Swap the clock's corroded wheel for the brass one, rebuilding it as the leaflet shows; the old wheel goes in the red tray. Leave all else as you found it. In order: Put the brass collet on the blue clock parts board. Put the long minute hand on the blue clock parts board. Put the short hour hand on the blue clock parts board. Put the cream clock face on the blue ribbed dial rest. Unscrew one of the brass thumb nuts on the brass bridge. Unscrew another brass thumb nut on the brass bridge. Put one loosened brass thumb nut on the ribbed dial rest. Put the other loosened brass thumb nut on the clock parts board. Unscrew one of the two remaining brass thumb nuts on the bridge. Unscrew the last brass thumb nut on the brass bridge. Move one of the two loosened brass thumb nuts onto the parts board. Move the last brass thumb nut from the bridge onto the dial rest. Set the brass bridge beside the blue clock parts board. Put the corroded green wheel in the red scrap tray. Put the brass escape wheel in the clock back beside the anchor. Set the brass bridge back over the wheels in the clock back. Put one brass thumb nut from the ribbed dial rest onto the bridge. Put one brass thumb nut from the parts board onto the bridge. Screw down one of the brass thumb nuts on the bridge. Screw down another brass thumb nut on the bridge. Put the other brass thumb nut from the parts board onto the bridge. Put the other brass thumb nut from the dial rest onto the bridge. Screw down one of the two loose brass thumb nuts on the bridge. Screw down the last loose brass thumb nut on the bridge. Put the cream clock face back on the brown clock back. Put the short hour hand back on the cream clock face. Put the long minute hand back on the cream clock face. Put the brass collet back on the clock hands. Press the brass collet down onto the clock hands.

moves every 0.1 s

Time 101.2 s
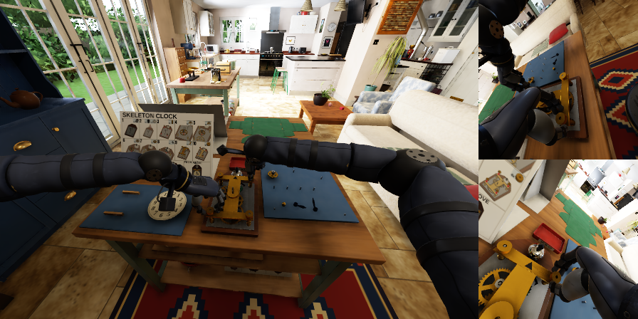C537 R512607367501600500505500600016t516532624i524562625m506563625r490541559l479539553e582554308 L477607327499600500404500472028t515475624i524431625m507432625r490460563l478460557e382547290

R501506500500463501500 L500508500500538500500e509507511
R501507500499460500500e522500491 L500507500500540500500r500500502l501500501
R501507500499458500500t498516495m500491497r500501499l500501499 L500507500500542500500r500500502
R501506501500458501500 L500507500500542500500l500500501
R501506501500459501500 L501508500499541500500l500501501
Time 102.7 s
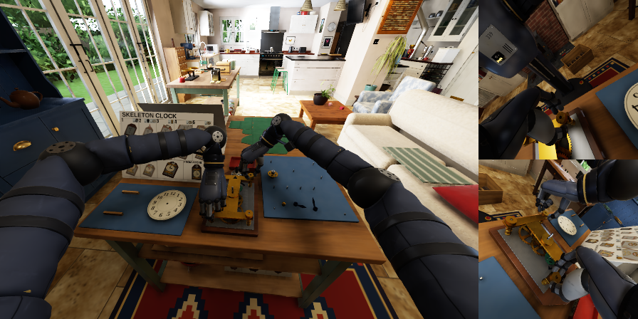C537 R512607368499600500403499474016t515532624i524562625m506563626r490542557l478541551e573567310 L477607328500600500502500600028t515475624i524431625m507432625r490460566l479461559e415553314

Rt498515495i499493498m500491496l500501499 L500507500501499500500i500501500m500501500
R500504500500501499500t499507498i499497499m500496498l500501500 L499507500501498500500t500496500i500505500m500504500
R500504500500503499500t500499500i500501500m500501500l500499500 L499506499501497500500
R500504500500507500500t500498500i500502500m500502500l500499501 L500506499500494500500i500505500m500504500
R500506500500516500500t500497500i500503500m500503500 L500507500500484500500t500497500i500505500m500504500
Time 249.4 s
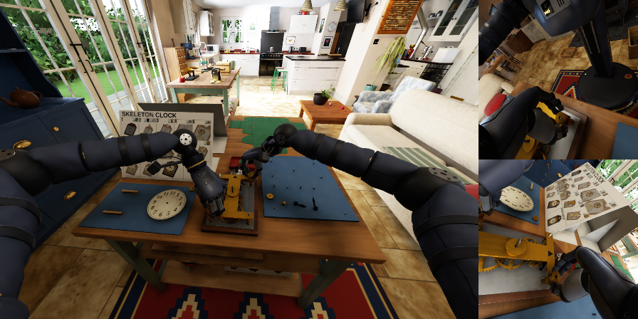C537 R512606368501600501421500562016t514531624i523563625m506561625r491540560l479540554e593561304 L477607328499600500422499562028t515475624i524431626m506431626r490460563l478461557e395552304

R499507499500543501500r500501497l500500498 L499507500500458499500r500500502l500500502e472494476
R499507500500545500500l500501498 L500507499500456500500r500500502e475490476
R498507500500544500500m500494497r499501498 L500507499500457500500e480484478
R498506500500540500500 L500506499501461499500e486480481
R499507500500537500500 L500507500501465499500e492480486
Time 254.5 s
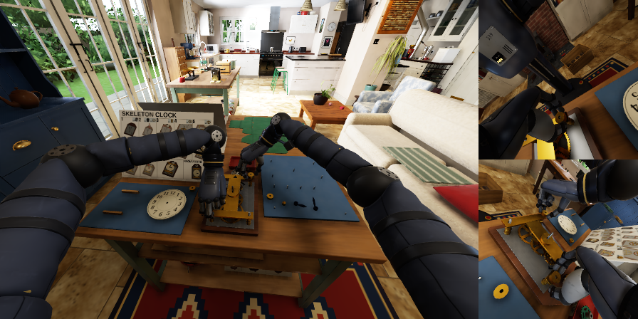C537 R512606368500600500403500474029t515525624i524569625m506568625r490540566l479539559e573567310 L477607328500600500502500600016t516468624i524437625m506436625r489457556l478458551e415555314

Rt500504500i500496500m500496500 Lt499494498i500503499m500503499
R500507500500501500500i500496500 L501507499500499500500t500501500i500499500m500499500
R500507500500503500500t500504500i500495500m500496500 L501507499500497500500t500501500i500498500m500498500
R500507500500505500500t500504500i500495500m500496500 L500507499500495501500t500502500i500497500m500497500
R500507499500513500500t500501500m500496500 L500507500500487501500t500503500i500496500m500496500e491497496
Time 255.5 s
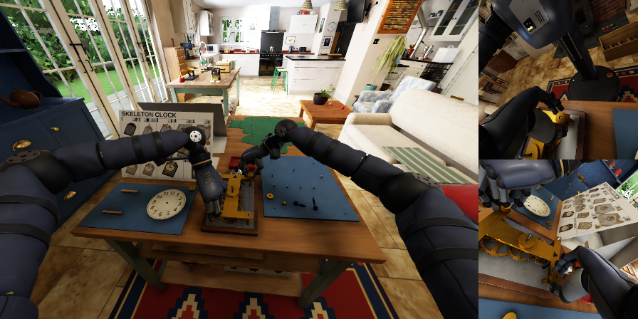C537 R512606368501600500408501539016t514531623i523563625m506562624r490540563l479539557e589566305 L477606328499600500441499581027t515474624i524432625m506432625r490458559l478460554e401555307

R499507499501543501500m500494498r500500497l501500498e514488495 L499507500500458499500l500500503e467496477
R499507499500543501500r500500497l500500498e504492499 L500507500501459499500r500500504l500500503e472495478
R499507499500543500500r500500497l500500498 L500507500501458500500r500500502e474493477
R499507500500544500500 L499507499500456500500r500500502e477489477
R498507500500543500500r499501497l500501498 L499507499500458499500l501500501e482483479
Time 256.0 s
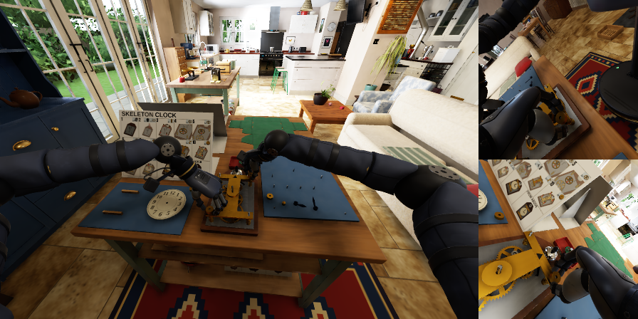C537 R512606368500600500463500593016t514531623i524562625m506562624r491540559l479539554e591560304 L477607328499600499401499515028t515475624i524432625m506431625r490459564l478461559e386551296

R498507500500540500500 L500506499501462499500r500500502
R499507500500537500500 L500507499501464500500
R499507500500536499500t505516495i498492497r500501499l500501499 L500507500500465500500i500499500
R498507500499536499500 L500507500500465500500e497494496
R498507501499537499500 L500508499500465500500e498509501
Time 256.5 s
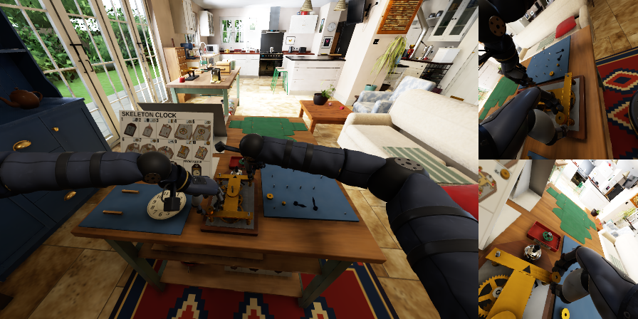C537 R512606368500600501524499597016t513531623i524562625m506562624r490541557l478541552e578560309 L477607328499600500410499456028t515475624i524431625m506431625r490459566l479460559e382544290

R499507501499537499500r500502499 L500508500500464500500e502521507
R499507501500541500500 L500507501500459500500e509526515
R498507501499547500500e452491505 L500507501500453500500e522518524
R499507501499550499500e447481502 L501507501501450500500e532504531
R499507501500549499500e447489499 L501508501501452501500e540497534
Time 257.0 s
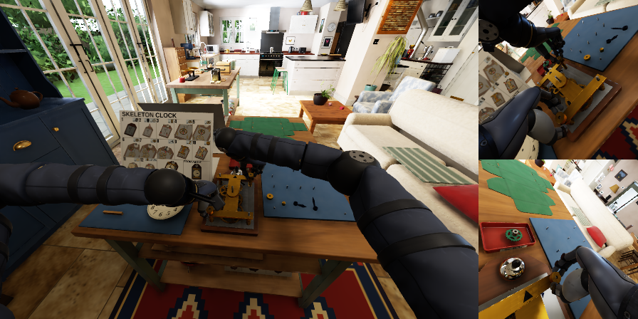C537 R511607368500600500589500546016t513531623i523562625m506562624r490543556l478541551e556557312 L477607327500600499474499403028t515475624i524431625m506431625r490459566l479460559e389553299

R499506500500539500500e458499498 L500507501501463501500
R499507500499521500500t506516495e477503497 L500507501500480501500
hold
hold
hold
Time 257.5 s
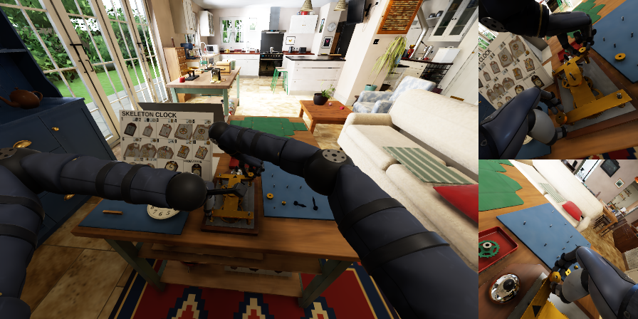C537 R511606368501600501599499512016t514531623i523563625m506562624r490543556l478541551e545556312 L477606328500600500509500400028t515475624i524431625m506431625r490459566l479460559e398551306

Rt503509498i499495499m500496499 L500508500500501501500t500496500i500506500m500504500
R499507501499499500500t500501500i500499500m500499500 L500508500500502501500i500509500
R499507501499497500500t500499500i500501500m500501500 L500508500500503500500t500496500i500504500m500504500
R499507500499493500500t500498500i500502500m500503500 L500508501499506500500t500497500i500501500m500504500
R500507500499484500500t501497500i500504500m500503500 L500508500499516500500t500497500i499499500m500505500
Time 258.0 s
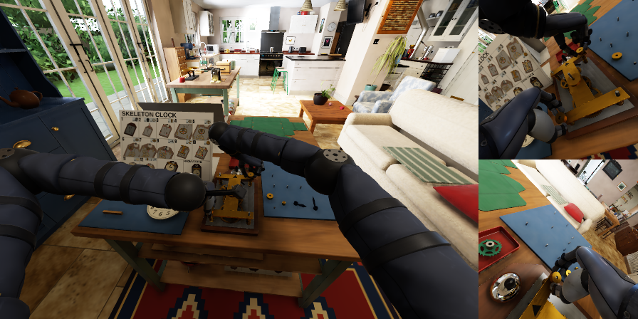C537 R511606368501600501599499515020t513529624i523564625m506564625r490543556l478541551e546556312 L477606327499600500505500400020t515471624i524437625m506435625r490459566l479460559e397551305

R500507499499473500500 L499507500500527500500i499502499m500501499
R500507499499460501500m500501500 L499507500500540499500t500490497i499505499m500503498r500500497l500500498e465501471
R500507499500450501500 L499508500499550499500t500483494i499508498m500506497e467487467
R502507499500452500500 L500507500500549499500t500483494i499508498r500500497l501500497e476475472
R502508499500459500500t500499500m500502500r500498504l500499502 L500507500500542499500i499509497m499508497r500500497e489473482
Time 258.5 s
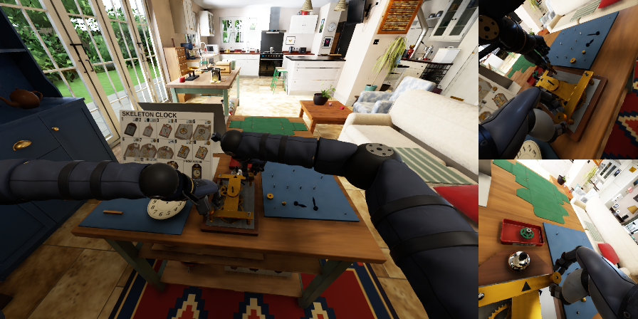C537 R511606368501600500563499578025t514527624i523568625m506566625r490543556l478541551e567553311 L477607327499600499436498423016t516468624i524438625m506437625r490460563l479460557e384547293

R500507500499463500500t501498500i500501500r500499503l500498505 L500507501500537499500l501499498e495484490
R499508500499464500500r500498506l500499504 L500506501500535499500t500484495r500500497l500500498e497497496
R500507500500464501500t501499501r500500504 L499506501500535499500l500500498e500504501
R501507500500465501500r500500504l501500502 L500507501500535499500r500499497l500500498e504506506
R501508500500464500500r500500502 L500507501500536500500
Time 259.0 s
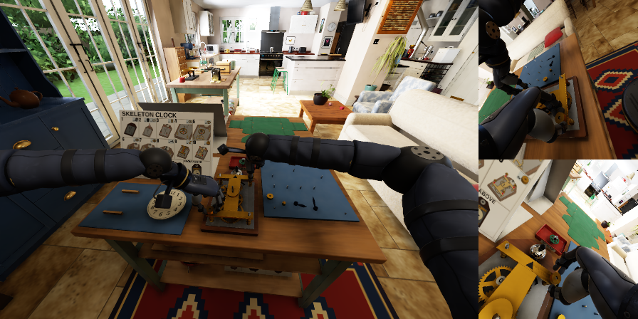C537 R511606368501600500506500600028t515525624i523569625m506568625r490541562l478540556e584552307 L477607327499600500404499472016t516469624i524438625m505437625r490460560l479460554e383544291

R500508500499461500500r500500502l500500502e523501491 L500507501499539500500r500499497l500499498
R501508501499459501500r500500502l500500502e519499492 L500507501499542500500
R501506501500459501500 L501507501499543500500
R501507500500460501500r500499501 L501507501500541500500t499483495r500499499l500499499
R501507501499460501500 L501507501500539500500e528505523
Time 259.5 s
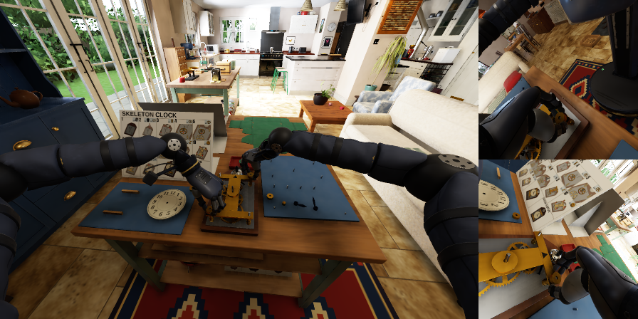C537 R511606368501600500438500578028t515525625i523569625m506568625r490541565l478540559e593555304 L477607328499600500410499543016t516469624i524438625m505437625r490459557l478459552e392551301

R501508501499460500500l500499501 L501507501499540500500e530501522
R501508501500459500500e485530506 L502507501499542501500
R501508501500457500500e475534508 L502507500499543501500
R501509500500456500500 L502507500500543500500
R500508500500455500500 L502507500500544500500
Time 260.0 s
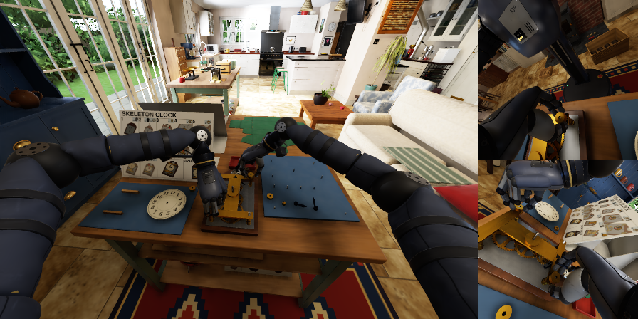C537 R512606368501600500401501515028t515525625i523569625m506568625r490540566l478539560e583567307 L477607328500600500463500593016t516469624i524438625m505437625r490458556l478458551e408552311

R500507500500465500500 L501506500500536501500t498484494m501507497r500499499
R500507499500482500500 L502507500500519501500
L502507499500505501500e506496502
L501506499e503496501
R500507501
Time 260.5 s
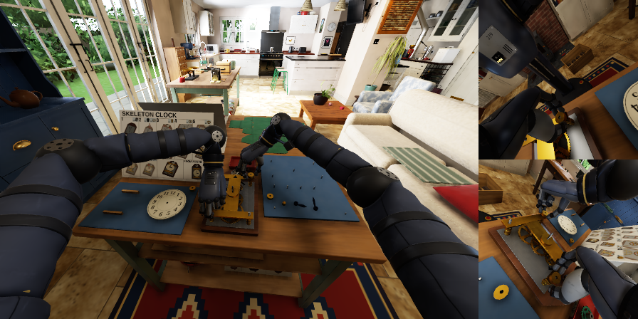C537 R512606368500600500403500474028t515525625i523569625m506568625r490540566l478539560e573567310 L477607328500600500502500600016t516468624i524438625m507437625r490457555l478458551e415552314

hold
R500507500
Rt500506500i500495500m501495500 Lt499492498i499504499m499504499
R501507500500501500500 Lt501500500i500500501m500501500
R501507500500502500500t500506500i500495500m500495500 L501507499500498501500t500501500i500498500m500499500
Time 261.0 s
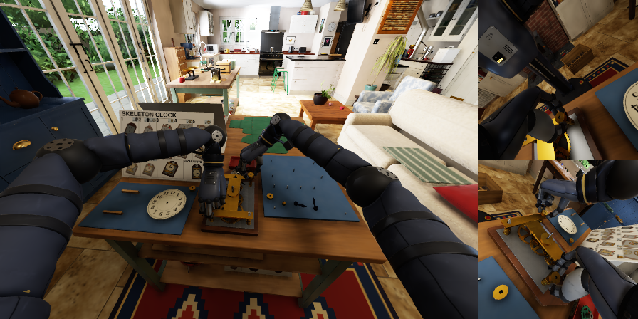C537 R512606368501600500403500475021t515529625i523565626m507565625r490540566l478539560e572567310 L477607328500600500502500600017t516469624i524437625m507436625r490457555l478458551e415552314

R500507500500504500500t500502499i500499500m499500500 L501507499500496501500t500502500i500497500m500497500
R500507500500511500500t501508498i500496499m500498499r500500499l501501499 L500507500500489501500t499503500i500497500m500496500
R500507499500521500500t502515495i499493497m500495497r500500497l501500497 L499507500500479500500i500498500m500497500
R500507499501531500500t502519494i499491497m500493497l501500497e535501490 L499507499500469500500i500498500r500501501l500501501e476500490
R499507499501540500500t503517494r500500497l501500497e537496488 L499507499500461500500t499502500r500501502l500500503e470498485
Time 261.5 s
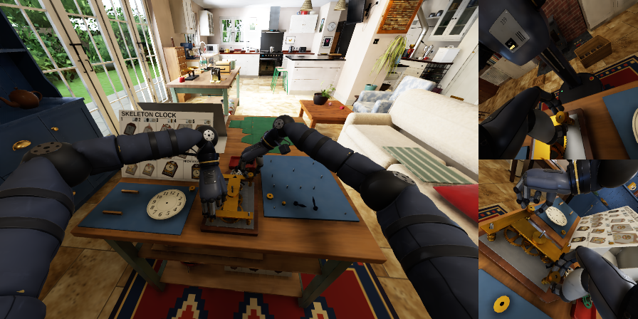C537 R512606368501600500400501505016t514532624i524563625m506562624r490540563l479539557e582568307 L477607328499600499472501596025t516473624i524433625m507432625r490457556l478458551e409552312

R499506499500545501500t503517495i498491498m500493498r500500497l501501497e533491488 L499507499501456500500i500498500r500501505l500501504e466497481
R499506499500544501500r500500497 L499507499501456500500r500501504l501503504
R499507499500542501500r500500497l500500498 L499506500500458500500t500501500i499499500r500501506l501502505
R499507499500542501500t504518494i499491497r500500497l500500498e506492498 L499507500500459500500m499499500r500501505e470495477
R498507499500544500500 L499507500501458500500r500501504e472492476
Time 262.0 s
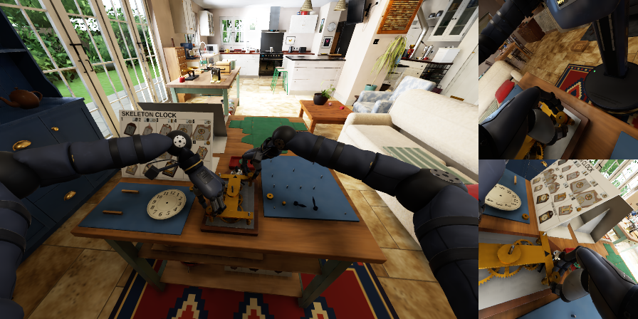C537 R512606368500600500427500569016t513531624i523563625m507562625r491540559l479540554e593562303 L477606328499600499416499555028t515474624i524431625m507432625r490459563l478461557e392551301

R498507500500545500500 L499507499501457500500r500500502l500500501e475489476
R498507500500543500500t506518494r499501499l500501499 L499507499501458499500e481483478
R498507500500539499500 L500507499501462499500e487479482
R498507500500536499500 L500507499500465499500l501500501e494480487
R498507501500534499500r500501499l500501499 L500507500500466500500
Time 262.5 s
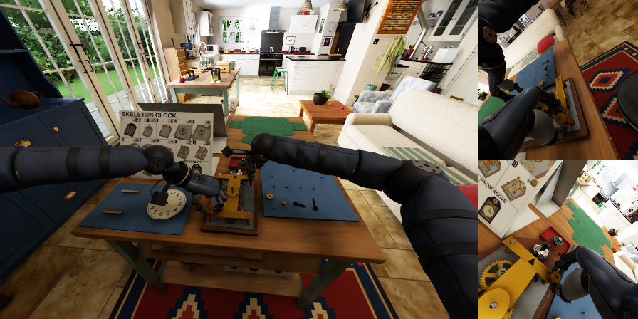C537 R512607368500600500495500600016t513531624i524562625m507562625r490541557l479541552e585559307 L477607328499600500401499484028t515475624i523431625m506431625r490460566l478461559e384542291

R498507501500534499500 L500507499500467500500e499490495
R498507501500534499500 L500507499500467500500e497507499
R498507501500534499500t506518494r500502499 L499508500500467500500e499520504
R498507501500536500500 L499508501500465500500e502524509
R498507501500543500500 L500507502501458500500e510530518
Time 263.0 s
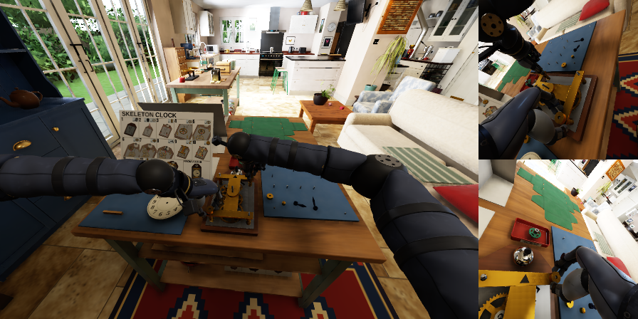C537 R512606368500600501559500580016t514531624i524562625m507561625r490543556l478542551e569559311 L477607327499600499433499425028t515475624i523431625m506431625r490459566l479461560e383546292

R498507501499549500500e448489504 L501507502501451500500e523523528
R498507502499550499500e445484501 L500507501500450500500
R498506502500547499500e447493498 L500508501500454501500
R499507501500532500500 L501508501501469501500
Rt508518494
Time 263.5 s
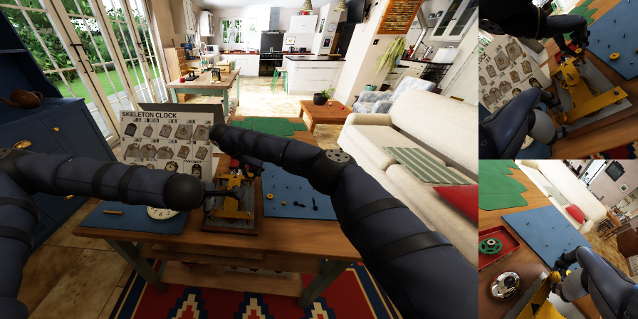C537 R511607368500600501598499517016t513532624i524563625m507562625r490543556l478542551e546557312 L477607328500600500503500400028t515475624i523431625m506431625r490459566l479461560e398551305

R499506501499503500500
L499508500499500501500
hold
R500507502t506515495i498492497m499493497 Lt500499500i500502500m500502500
Rt502506499i499496499m500497499 Lt500496500i500505500m500505500
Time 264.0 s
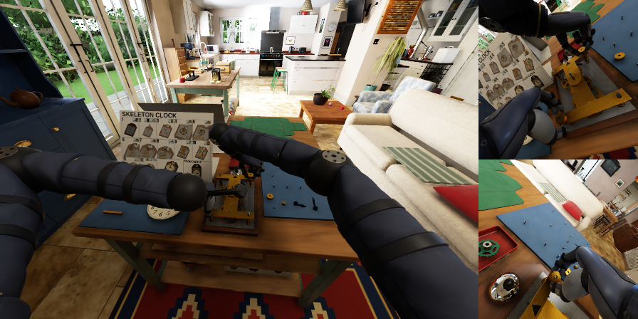C537 R511607368500600500599500512016t515532624i524563625m506562625r490543556l478542551e545557312 L477607328499600500508500400028t515475624i523432625m506431625r490459566l479461560e399551306

R500507502500499500500t500499500i500501500m500501500 L500508501500501500500
R499507502500497500500t500498500i501502500m501502500 L499508501500503500500t500496500i500505500m500505500
R499507501499495500500t501497500i501503500m500503500 L499507500499505500500t500497500i500504500m500505500
R500507500499487500500t501497500i500504500m500503500 L499507500499513500500t500499500i500501500m500501500
R500507499500476500500m500503500 L500508500500524500500t500492498i499503499m500503498r500500499l500500498
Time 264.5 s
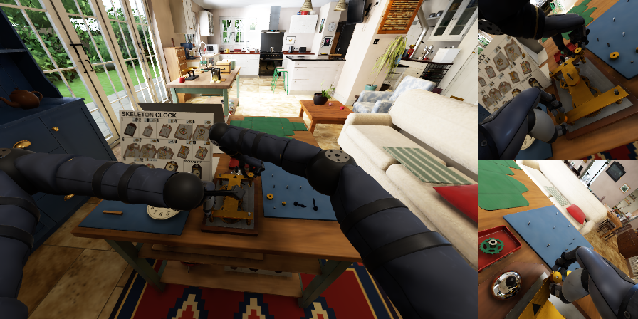C537 R511607368500600500598500522024t514528624i524567625m506566625r490543556l478542551e548556312 L477607327499600499498499400019t516471624i524437626m506437626r490459566l479461560e396551304

R500507499500464500500t500498500 L500508499500535499500t500485496i499506498m500505497r500500497
R500507499499456500500r500499501l500499501e543489499 L499507499500544499500t500482494i499508497m500507497l501500497e466499469
R502507500499454500500t500499500r500499502l500499504e545489497 L500507500500547499500t500483494i499510497m500508497r500500497e474493472
R502506499500457500500r500498506l500499503e542493495 L500507501500543499500m500509497r500500497l501500497e482486479
R501507499500461500500t501499500r500499504l501499505e538497494 L500507501500539499500t499484495e492485487
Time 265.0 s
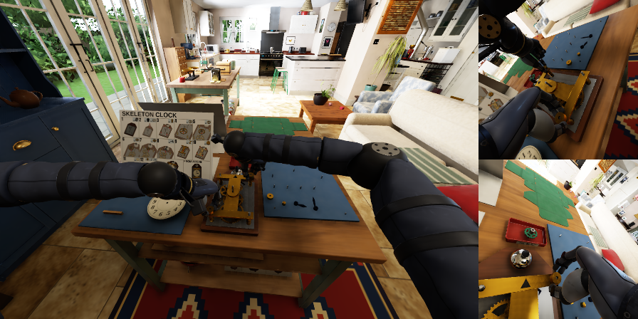C537 R512606368501600500562500579027t514526624i524569625m507568625r490542558l478541554e570552311 L477607327499600499436499423016t516469624i524438625m506437625r491460562l480461556e383549292

R500507500500463500500l501499504e533499493 L499507501500537499500i499509497r499500497l500500498
R500508500500464500500m500501500r500498503l501499504e531500492 L499507501500537499500l500500498
R500507500500464501500r500498503l500500502e531503491 L499507501500536499500r500499497l500500498
R500507500499463501500r500499503l500500502e528505491 L500507501499537500500
R501507501499461500500l500500501e524501491 L500507501499539500500r500499498l500499499
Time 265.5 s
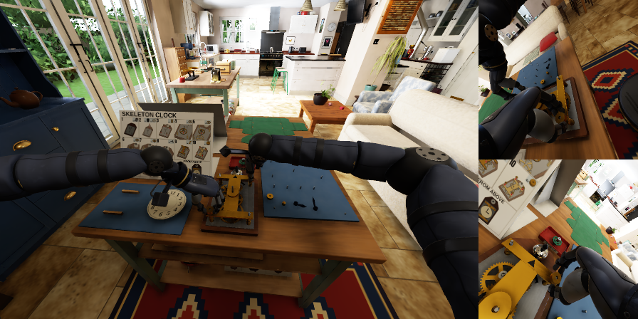C537 R511606368501600500491500600029t515525624i524569625m507569625r490539564l479539559e586553307 L477607328499600500401499487016t516469624i524439625m506438625r490459558l479461553e383549292

R501508501499459500500r500501501e521500491 L500507501499541499500
R501507501500458501500r500501501e517506493 L500507501499542499500
R501508501500459501500e512512495 L500507501500542500500r499499499l500499499
R501508502499461501500 L501507501500540500500
R500508501499461501500 L500507501499539500500
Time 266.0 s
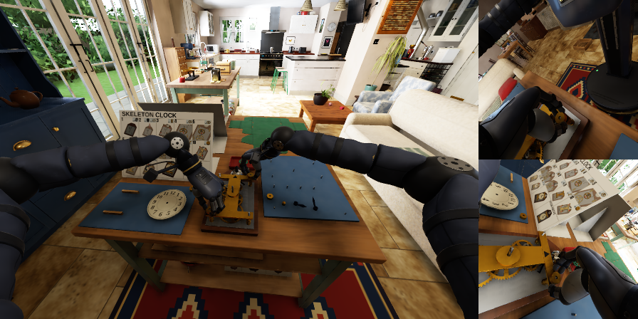C537 R512606368501600500430500571029t515525624i524569625m507569625r490540566l479539560e592556304 L477607328500600500414500552016t516469624i524439625m506437625r490458556l478459551e393554302

R499507501500460500500e488526505 L500507501499541500500
R500507501500458500500e477532508 L501507500500542500500
R501508500500456500500e468523511 L501507500500543501500
R501509500500455500500e460509512 L501507500500544501500
R500507500500461500500 L501507500500540501500
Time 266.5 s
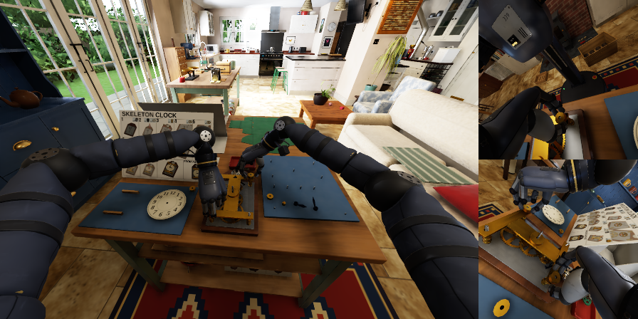C537 R512607368500600500400500495029t515525624i524569625m507569625r490540566l479539560e579568308 L477607328500600500481500598016t516469624i524439625m506437625r490458556l478459551e410555312

R499507499500477500500 L501507500499524501500
R500506500500492500500
R501507500
L501507500
hold
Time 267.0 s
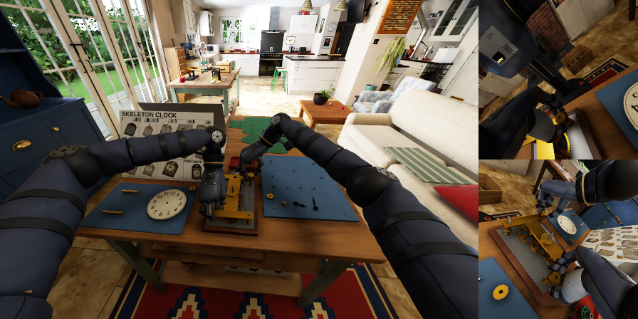C537 R512606368500600500403500474029t515525624i524569625m507569625r490540566l479539560e572567310 L477607328499600499502501600016t516469624i524439625m506437625r490458556l478459551e415556314

hold
R500508501
hold
hold
R501507499t500501500i500499500m500499500 Lt500485496i498508498m500508497r500499500l500499500
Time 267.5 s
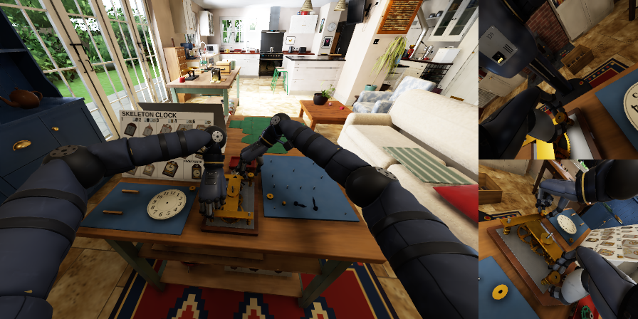C537 R512607368500600500403500475029t515525624i524569625m507569625r490540566l479539560e572567310 L477607328499600499502501600016t516469624i524439625m506437625r490458556l478459551e415556314

R501506499501501500500t500504500i500495500m500495500 L500507500501499500500t500493498i499503499m500504499
R501507499501503500500 L500507500501497500500t500501500i500499500m500499500r500501500l500501500
R501507499500506500500t500504500i500495500m500495500 L500507500500493500500t500502500i500498500m500498500r500501500l500501500
R501507500499516500500t500504500i500495500m500495500 L500507500500484500500t500503500i500497500m500497500e490498496
R500507500500526500500t500503499i499498499m500499499 L500507500500474500500t500503500i500497500m500497500e483498493
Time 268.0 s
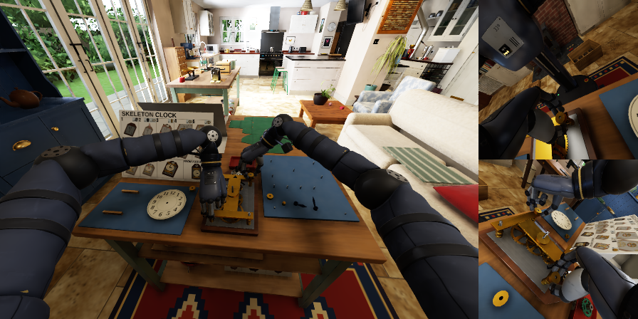C537 R512606368500600500400500492019t515529624i524563626m507563626r490540566l479539560e577568309 L477607328499600500485500599022t516472624i524435626m507434626r490458556l478459551e413555313

R500508500500536500500t501510497i499495498m499497498r500500498l500500498 L500507500500465500500i500497500m500497500e473499487
R500508499500543500500t502516495i498493497m499494497r500500497l501500497 L500507499500458500500e467502483
R500507499501545500500t503516495i499492498 L499507500500456500500t500501500i500498500r500501502l501500501e464500479
R499507499501543501500t503516495i499491497m500493497r500500497l501501497 L499507500500457500500r500501506l501501504e466498478
R499507499500542501500i499490497r500500497e510491496 L499508499501458500500t499501500l501501503e467497476
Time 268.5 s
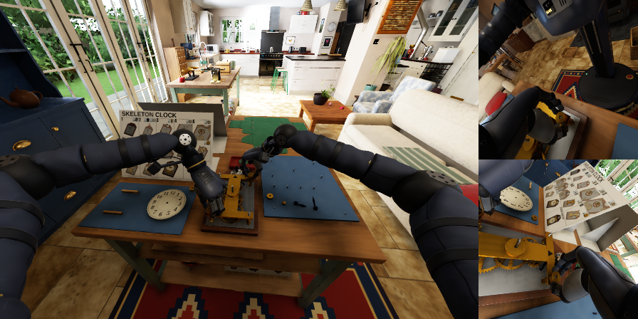C537 R512607368501600501418500557016t514531624i524563625m506562624r490540562l479540556e592564304 L477607328499600499426500567027t516474624i524432626m507432626r490459559l478460553e397555305

R499507499500543501500m500493498l500500498 L500507499501458500500t499501500l501501505e470495476
R499507500500544500500t504516495r500500497l500500498 L499507499501457499500r500500502e474492476
R499507500500544500500 L499507500501457499500r500500502l500501504e477483476
R499507500500543500500r499501497l500501498 L499507500500459500500r500500502l500500502
R499507500500540500500 L500507499500462500500r500500502
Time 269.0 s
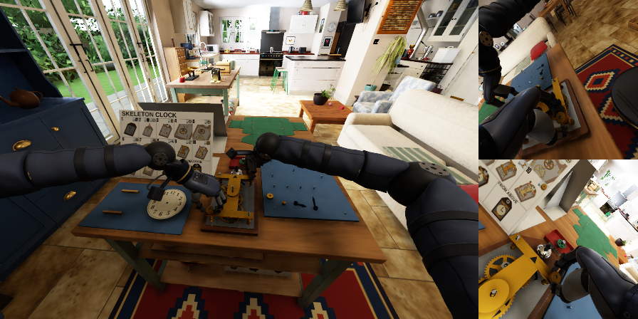C537 R512606368500600500482500598016t514531624i524562625m506561625r490540558l479540553e589560306 L477607328499600499400499495028t515475624i524432626m507432626r490460564l478461559e384548293

R498507500500538500500 L500507499500463500500r500500502
R498507500500537499500t505517495r500501499l500501498 L500507499500464500500
R498507501500536499500 L500507499500465500500e498500498
R499507501499536500500 L500508500501465500500e499515503
R499507501499538500500m500494497r500502499 L500508501501463500500e503524509
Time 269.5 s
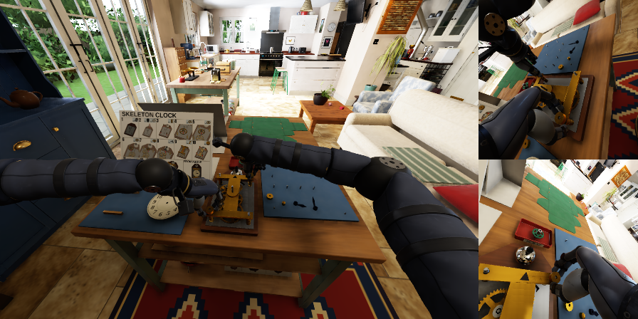C537 R512607368500600501553500585016t514530624i524562625m506561625r490542556l478542551e573560311 L477607327499600499428499430028t515475624i524432626m507432626r490460566l478461559e382548291

R498507501499544500500e456498506 L500507501500457500500e514523518
R498508501499549499500e448486504 L500507501500451500500
R499507501500550499500e447483501 L501507502501450501500
R499506501500547500500e451493498 L501507502501454501500
R499506501500532500500 L501508501500469501500
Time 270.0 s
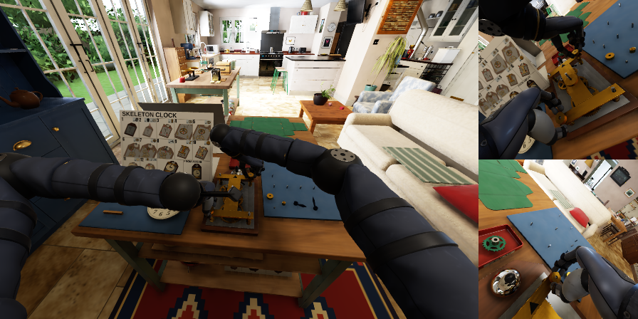C537 R512607368500600501598500518016t513531624i524562625m506562624r490543556l478542550e550556312 L477606328501600500503500400028t515475624i524432626m507432626r490460566l478461559e395553304

L500508501500487501500
R500507501499503500500t507517495 L499508500
R500507501499501500500
hold
Rt506515496i498493498m500494498 L501508501t500498501i499503500m500503500
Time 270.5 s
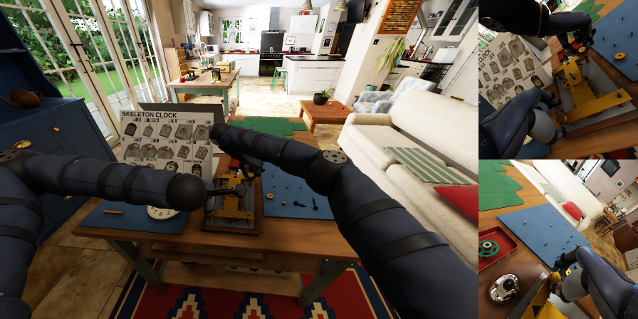C537 R512607368501600501599499512016t514531624i524562625m506562624r490543556l478542550e546557312 L477607328500600500508500400028t515475624i524432626m507432626r490460566l478461559e398553306

Rt502506498i499497499m500498499 Lt500496501i499506500m500506500
R500507501500499500500t500499500i500501500m500501500 L500508500499501500500t500495500
R500507501500497500500t500498500i501502500m500502500 L500508500499503500500t500494500i500505500m500505500
R500507500499495500500t501497500i501503500m500503500 L500507500500505500500t500495498i500502499m500503498
R499507500498487500500t501497500i500504500m500504500 L499507500500513500500t501489496i499504498m499505497r500500498l501500498
